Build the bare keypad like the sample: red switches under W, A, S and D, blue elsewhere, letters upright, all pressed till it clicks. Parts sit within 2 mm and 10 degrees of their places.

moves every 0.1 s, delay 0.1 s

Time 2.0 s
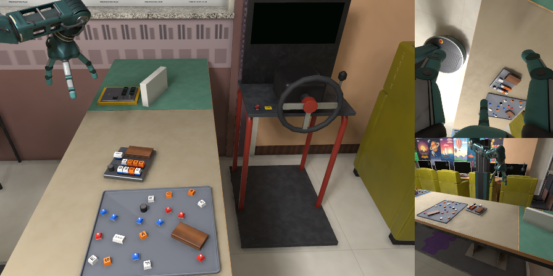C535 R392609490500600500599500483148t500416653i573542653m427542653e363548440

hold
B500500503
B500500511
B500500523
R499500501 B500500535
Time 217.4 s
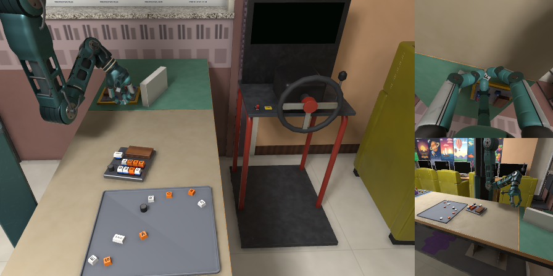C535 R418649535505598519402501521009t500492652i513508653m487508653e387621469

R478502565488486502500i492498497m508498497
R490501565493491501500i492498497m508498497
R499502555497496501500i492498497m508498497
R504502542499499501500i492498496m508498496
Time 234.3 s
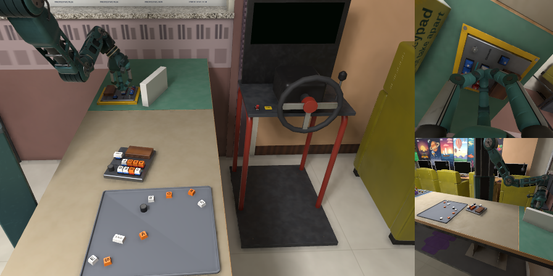C535 R408655574500600501401500510000t500493653i507504653m494504653e387606511

hold
R500511499
R500505499t500505497
R500498499m506497497
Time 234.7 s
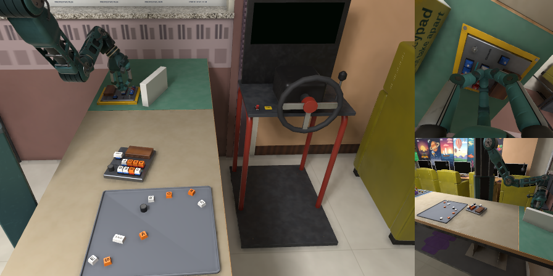C535 R408655574500600501401500510000t500493653i507504652m494504653e387606511

R500493499
R500490499
R500492499
hold
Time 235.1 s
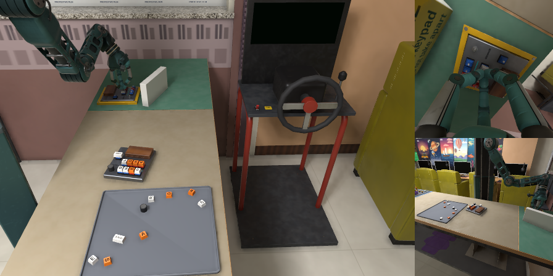C535 R408653574500600500401500510000t500492653i507504653m493504653e387606511

Ri494497497
Rt500504498
hold
hold
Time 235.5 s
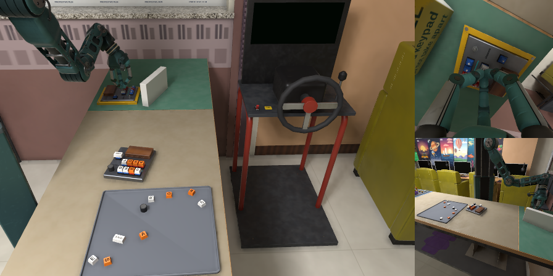C535 R408652574500600500400500510000t500492653i507504653m493504653e387606511

R500496487501501500500t500503498i496498498m504498498
R500492473502501500500t500495499i503501499m497502499
R503493456503502500500t500488499i510506499m489506499
R507494446505503500500t500486500i512507500m487507500
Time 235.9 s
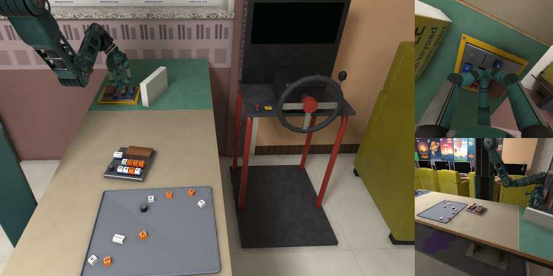C535 R408650567500600502401500511002t500490652i508505652m492504652e387609506

R513497439506506500500
R519499437507509499500t500496500
R524500437505512499500i502501500m498501500
R527500438503514500500
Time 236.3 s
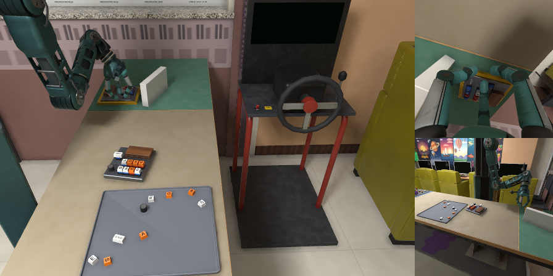C535 R414649543502599512402499521028t500478652i519511653m481511653e388618484

R531501441501517500500
R533501442500520500500t500501500i499500500m501499500
R535501444499522499500
R536501444499523499500
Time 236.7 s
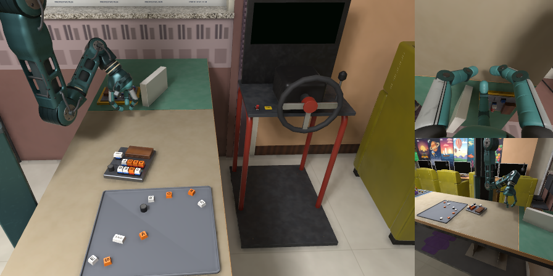C535 R426649519504599514410498544027t500479652i519511653m481511653e386621465

R538501445498524500500
R538501445498525500500
R539501446497526500500
R539501445497525501500
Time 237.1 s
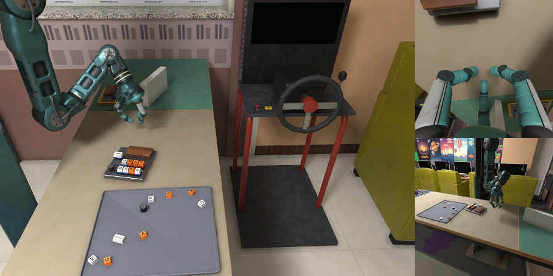C535 R441649496508599510430498571026t500479652i518511653m482511653e383621460

R539501445497524502500
R538501444496522502500
R539500444496520502500
R540500445497519502500
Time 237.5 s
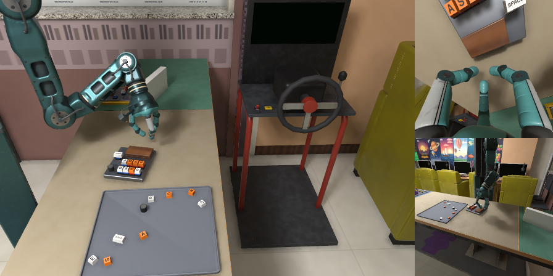C535 R455649473507600505456499590026t500479652i518511653m482511653e388621463

R540501445497517503500
R540501444498515503500
R541500444498513503500
R541501445498512502500
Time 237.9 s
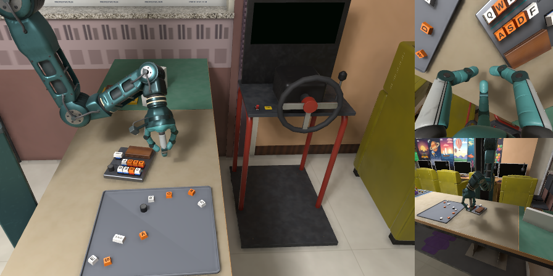C535 R470650450503600502478499598026t500479652i518511653m482511653e403619463

R540503447499511502500
R538505450499509501500
R531506459499507500500
R524508469499505500500
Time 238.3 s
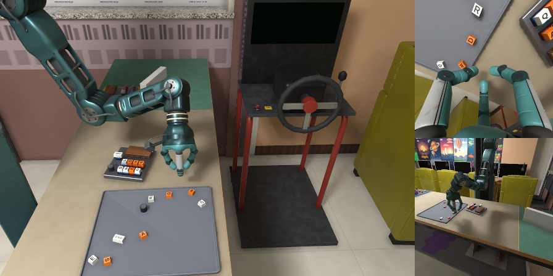C535 R485651429500600501492499600026t500479652i518511653m482511653e420614457

R516511479
R511513485499502499500
R506512492
R503508497
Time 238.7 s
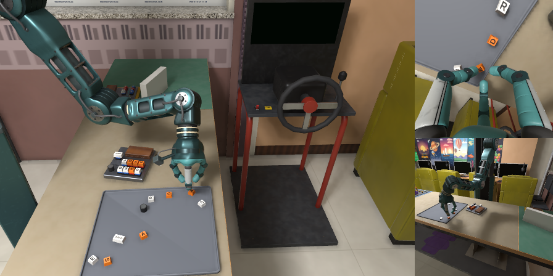C535 R491656421500600501496499600026t500479652i518511653m482511653e427610452

R501504500
R500503501
hold
R500501500
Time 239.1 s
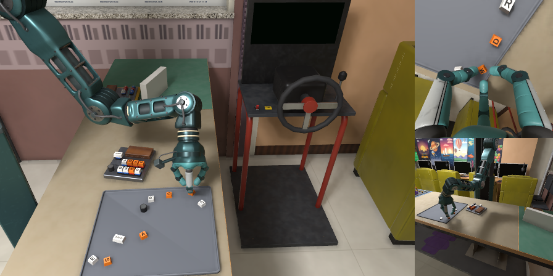C535 R491658420500600500497500600026t500479652i518511653m482511653e427610452

hold
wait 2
R500504500
R501508500500499501500
R501509500
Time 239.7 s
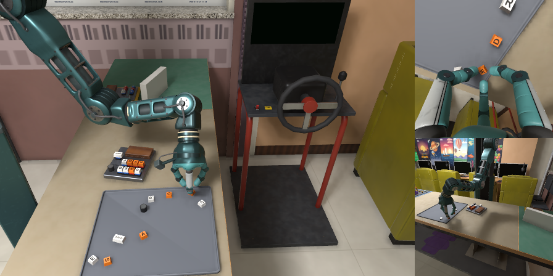C535 R491659420500600500496500600026t500479652i518511653m482511653e427610452

R501506499
R500504500
hold
R500501500
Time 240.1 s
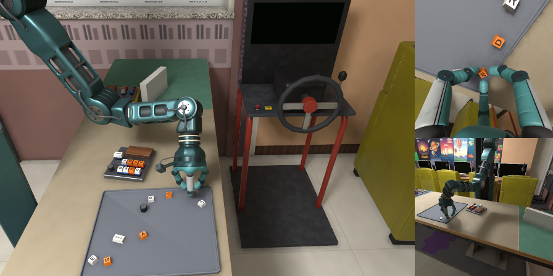C535 R492662420499600500496500600026t500479652i518511653m482511653e427610452

hold
R500500500
hold
Rt500502500i497499500m503498500
Rt500504500i496497500m505497500
Rt500504500i495497500
Rt500504500i495497500m505497500
